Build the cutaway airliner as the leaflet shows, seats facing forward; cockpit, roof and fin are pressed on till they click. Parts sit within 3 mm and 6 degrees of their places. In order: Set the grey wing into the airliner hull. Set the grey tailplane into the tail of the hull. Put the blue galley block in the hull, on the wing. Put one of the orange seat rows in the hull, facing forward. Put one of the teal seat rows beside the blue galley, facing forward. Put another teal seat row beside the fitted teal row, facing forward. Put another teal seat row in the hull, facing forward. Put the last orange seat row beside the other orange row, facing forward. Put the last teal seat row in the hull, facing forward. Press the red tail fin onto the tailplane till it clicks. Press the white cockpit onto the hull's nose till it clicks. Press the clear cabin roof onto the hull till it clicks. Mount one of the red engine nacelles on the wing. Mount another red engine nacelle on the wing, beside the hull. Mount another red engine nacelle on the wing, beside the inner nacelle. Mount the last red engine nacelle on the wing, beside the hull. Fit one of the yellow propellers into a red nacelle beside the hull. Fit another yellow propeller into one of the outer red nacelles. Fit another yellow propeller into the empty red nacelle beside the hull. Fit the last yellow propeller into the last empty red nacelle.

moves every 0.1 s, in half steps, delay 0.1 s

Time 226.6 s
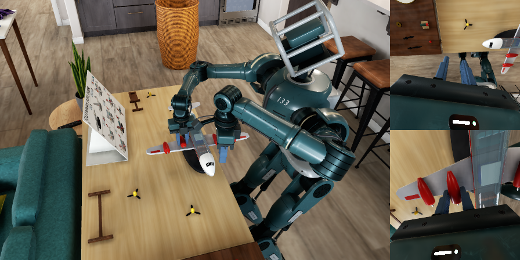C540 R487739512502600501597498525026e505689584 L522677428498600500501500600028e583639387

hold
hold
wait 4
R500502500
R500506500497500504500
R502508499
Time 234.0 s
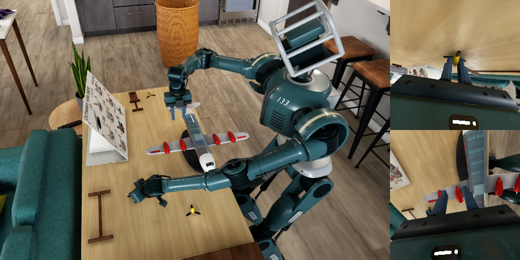C540 R482719532500600500597500524037e510680599 L437766464446571545436500423014e536700432

R517516529 L527470513513486487500
R526524547 L548452520524474477500
R532530558 L567444531533466468500
R537538569 L580440538538460460500
R540540574 L589438543542456454500
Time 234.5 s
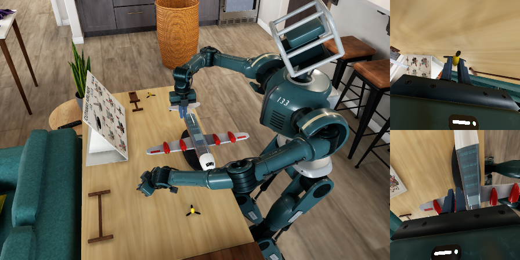C540 R487725542500600500597500524001e516682608 L448756470449571548455525415014e538688419

R537536569 L593436542542454450500e513386478
R531530556 L593436542542452450500e515388490
R521524537 L591438543539452449500
R510522520 L592440545538452447500
R505520509 L595440546537452445500
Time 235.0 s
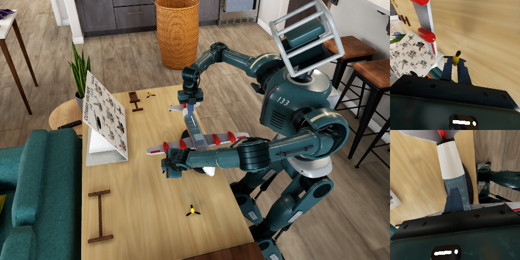C540 R495733556500600500597500524000e530683622 L471740481458572555510564424014e542660413

R501520502 L595444546536452443500
R500518500 L595448546534452443500
R500518500 L592452545532452443500
R500522500 L592456545531452442500
R500526500 L591462543528452441500
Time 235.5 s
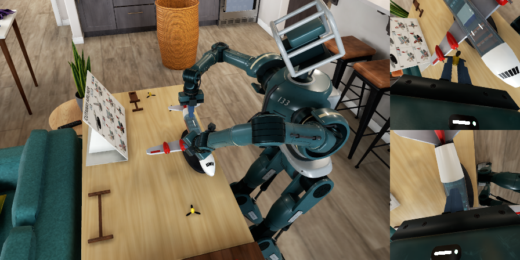C540 R495735557499600500597501524000e531683623 L496726493468572562569563463014e549639415

L591470543528454441500
L590482544526454440500
L587502543523454439500
L586522542522456442500
L568546533517466453500
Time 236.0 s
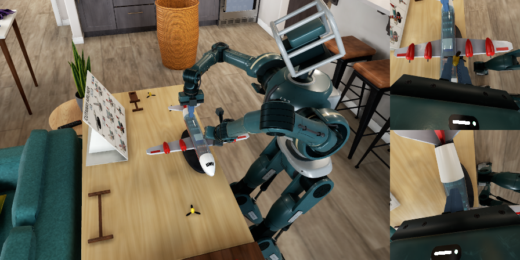C540 R495735557499600500597501524000e531683623 L520721504478571567597520511014e554631418

L542560521510478470500
L517554512504490485500
L504538504502496495500
L498520501
L497512499
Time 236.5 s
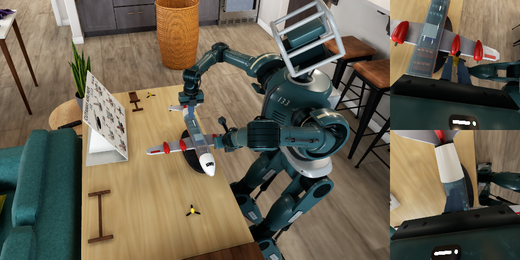C540 R495735557499600500597501524000e531683623 L528733508482570569597500526014e546644416

hold
L496504502499500498500
L496502502
hold
hold
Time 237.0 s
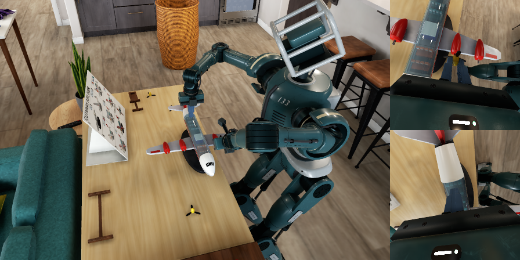C540 R495735557499600500597501524000e531683623 L528734508482570569597499526014e546645416

hold
hold
L495500503
hold
L496502502
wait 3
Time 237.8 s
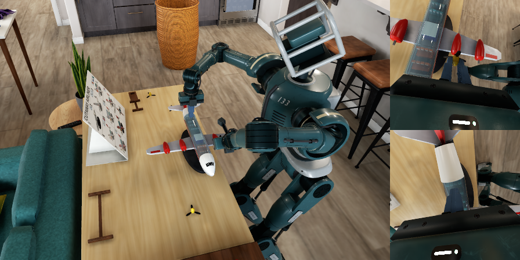C540 R495735557499600500597501524000e531683623 L528734508482570569597499526014e546645416

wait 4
L496512502501500502500
L496522502503500501500
L496532502
L496534502
L496530502
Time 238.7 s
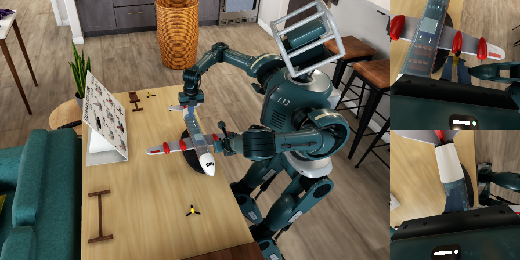C540 R495735557499600500597501524000e531683623 L528739508482569570597500526014e544650414

L496520504
L496512504
L496506504
L496504506
hold
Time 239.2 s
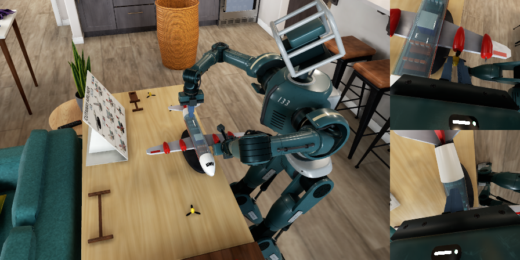C540 R495735557499600500597501524000e531683623 L528743509481569570597500526014e542655415

L496502504
L495500503
L497500504
hold
L499502503
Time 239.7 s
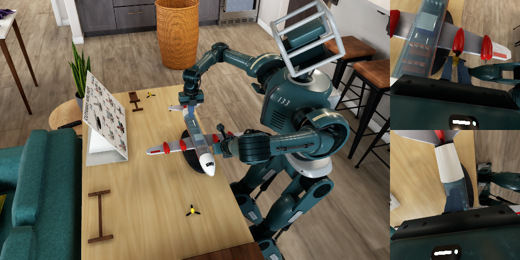C540 R495735557499600500597501524000e531683623 L527742510482569570597500526014e542655416

L497504504
L496502504
L495502507
L494500510
L495500512
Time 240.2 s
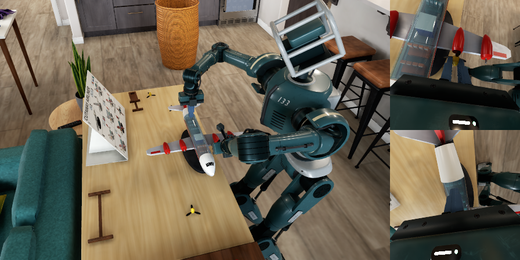C540 R495735557499600500597501524000e531683623 L527743511482569570597500526014e541656416

L493500513
L494502514
hold
hold
L495502516
L493502522
